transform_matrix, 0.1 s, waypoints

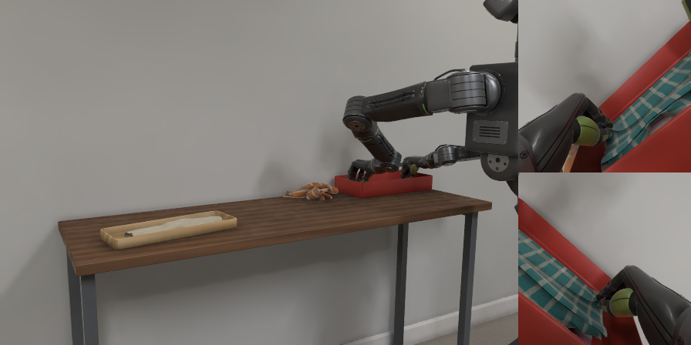R 631 -158 37, 52 0 -85, 85 11 52, 0, tips 15 40 125, 22 50 126, 4 48 126, -13 47 122, -27 49 109. L 622 94 42, 55 7 -83, -84 10 -54, 0, tips 14 -38 126, 21 -49 125, 4 -49 127, -13 -47 122, -27 -49 110. Base. Camera -851 1285 376, 88 -45 -16, -46 -89 0
right matrix: -0.099 0.846 0.524 0.631 0.993 0.115 0.003 -0.158 -0.058 0.520 -0.852 0.037; gripper: 0.000; thumb: 0.015 0.040 0.125; index: 0.022 0.050 0.126; middle: 0.004 0.048 0.126; ring: -0.013 0.047 0.122; little: -0.027 0.049 0.109
left matrix: -0.048 -0.836 0.547 0.622 -0.992 0.104 0.072 0.094 -0.117 -0.539 -0.834 0.042; gripper: 0.000; thumb: 0.014 -0.038 0.126; index: 0.021 -0.049 0.125; middle: 0.004 -0.049 0.127; ring: -0.013 -0.047 0.122; little: -0.027 -0.049 0.110
base: 0.000 0.000 0.000

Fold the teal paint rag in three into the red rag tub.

right matrix: -0.107 0.848 0.518 0.633 0.993 0.120 0.008 -0.158 -0.055 0.516 -0.855 0.036; thumb: 0.016 0.054 0.121; index: 0.020 0.043 0.123; middle: 0.005 0.044 0.124; ring: -0.012 0.048 0.121
left matrix: -0.046 -0.840 0.540 0.624 -0.993 0.099 0.070 0.095 -0.112 -0.533 -0.839 0.043; thumb: 0.017 -0.059 0.117; index: 0.019 -0.038 0.120; middle: 0.005 -0.043 0.123; ring: -0.013 -0.048 0.122; little: -0.027 -0.050 0.110
